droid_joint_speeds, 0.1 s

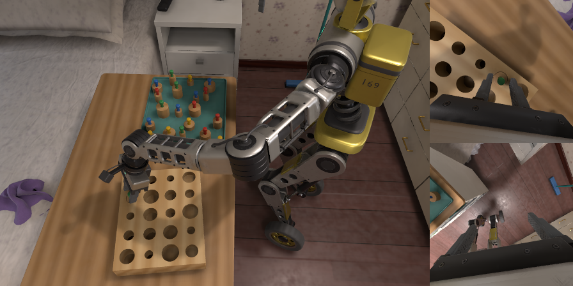R joints -26 132 30 115 124 -73 40, 380 -270 249, 0 0 -100, 0 -100 0, 110. L joints 104 78 -121 76 -99 63 -122, 440 604 84, 17 26 -95, 83 -55 0, 36. Torso joints 418. Base. Camera 13 878 923, 28 -53 -80, -89 -46 -1

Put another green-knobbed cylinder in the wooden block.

[-0.01, 0.01, 0.00, -0.01, 0.00, 0.00, 0.00, 0.00, 0.20, 0.16, 0.15, 0.64, -0.22, 0.34, 0.14, 0.67, 0.000, 0.000, 0.000, 0.00]
